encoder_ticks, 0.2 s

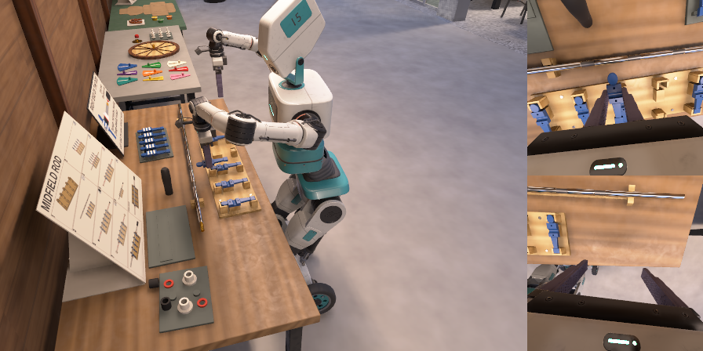R joints 150 80 -122 111 -71 111 32, 340 -411 187, 0 0 -100, 0 -100 0, 128. L joints 116 29 -108 103 -65 77 76, 421 80 91, -3 -8 -100, 13 -99 8, 31. Torso joints 289. Base. Camera 382 1447 994, -11 -80 -59, -99 15 -2
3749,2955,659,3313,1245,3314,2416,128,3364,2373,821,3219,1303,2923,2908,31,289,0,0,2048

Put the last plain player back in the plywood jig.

3749,2956,659,3313,1245,3315,2416,128,3355,2298,846,3214,1314,2898,2972,0,289,0,0,2048
